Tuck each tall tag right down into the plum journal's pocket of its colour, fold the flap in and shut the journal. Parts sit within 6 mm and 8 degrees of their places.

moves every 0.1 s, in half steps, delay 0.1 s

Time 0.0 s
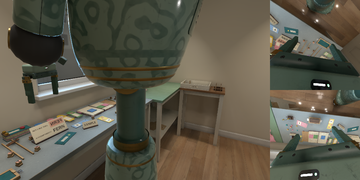C514 R488521538499600500481499402110e475482469 L413542388500600500481500402110e451495326

hold
Le491498495
Le476494486
Le469490481
L501498498
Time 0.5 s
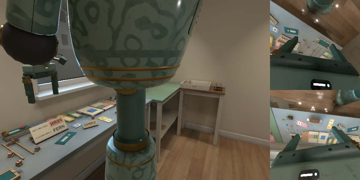C514 R488522538499600499481499402110e475482469 L413542388499600500481500402110e449494325

R501498498
hold
hold
hold
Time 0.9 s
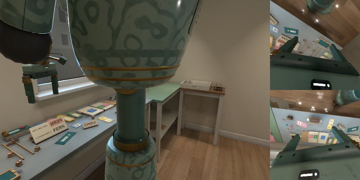C514 R488521538499600500481499402110e475482469 L413542388499600500481500402110e447493323

hold
B500499499
B501496497
B501492495
B501488492
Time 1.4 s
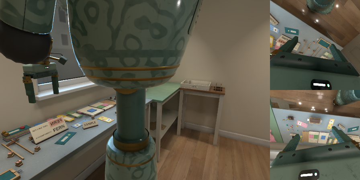C514 R489521539499600500480500402110e475482470 L413542389499600500480500402110e446493324

L500500503 B502484490
B503480487
B503476484
B503473482
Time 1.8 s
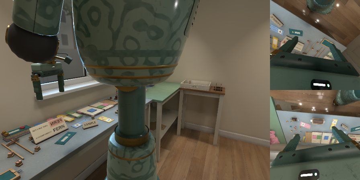C514 R495521546499600500477499403110e478482477 L414542399500600500477500403110e446493332

B503470480
B503467479
B504464477
B504461474
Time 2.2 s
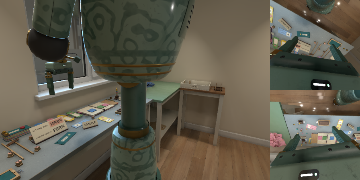C514 R507521559499600500471499404110e486482490 L418542417500600500471500404110e445493347

B504460473
B505456471
B505454470
B505453469
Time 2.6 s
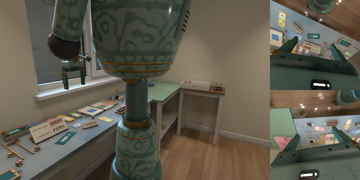C514 R525521576499600500463499407110e498482508 L424542441500600500463500407110e446493369

B505452468
B505450467
B505449467
B505449467
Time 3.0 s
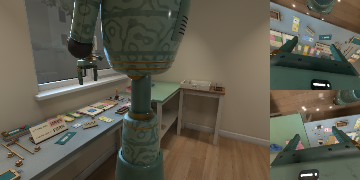C514 R547521593499600500455499411110e514482528 L434542469500600500455500411110e449493394

B505449466
B505449466
B505449466
B505450467
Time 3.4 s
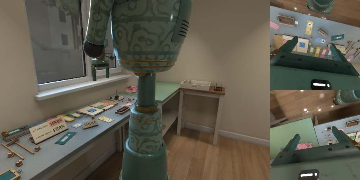C514 R572521608499600500446499416110e533482547 L448542496500600500446500416110e455493421

B505452468
B505453469
B505455470
B505457472
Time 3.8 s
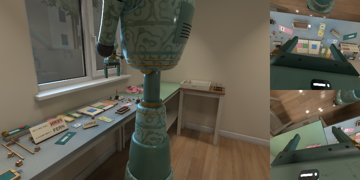C514 R598522621499600500438499421110e552482563 L463542521499600500438500421110e463493445

B504459473
B504461474
B504464476
B504466478
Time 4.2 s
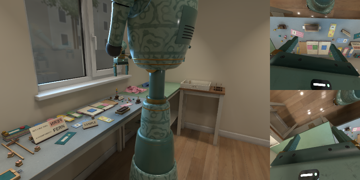C514 R620522629499600500432499427110e570482576 L477542540499600500432500427110e471493465

B503470480
B503472482
B503476485
B502480487
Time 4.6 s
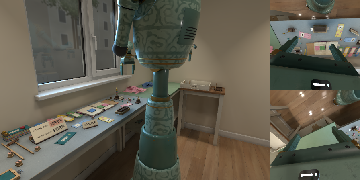C514 R636521634499600500428499430110e584482584 L488542554499600500428500430110e479493480

B502484489
B502488492
B501491494
hold
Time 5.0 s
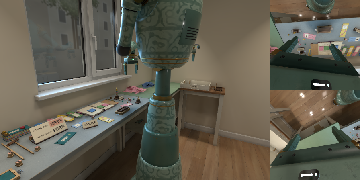C514 R644522636499600500426499433110e592482588 L494542560499600500426500433110e483493488

hold
hold
hold
hold
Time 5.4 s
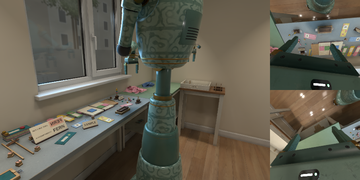C514 R645521636499600500426499433110e593482589 L495542560500600500426500433110e484493489

hold
hold
hold
hold
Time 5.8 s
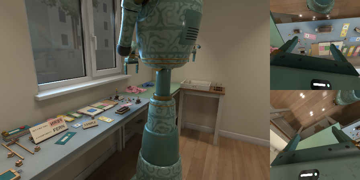C514 R645522636499600500426499433110e593482589 L495542561499600500426500433110e484493489

hold
L496496504502500500500
L488484512506500502500e480492505
L475470521510500506500e456482511
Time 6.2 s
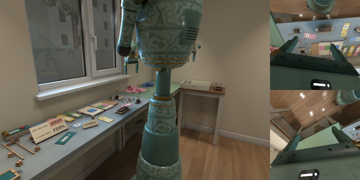C514 R645521636499600500426499433110e593482589 L494542561499600501426500433110e484493489

L463456529514500506500e435470516
L453446533516500508500e419460517
L445436530516498508500e405444517
L439430518514496508500e396428513
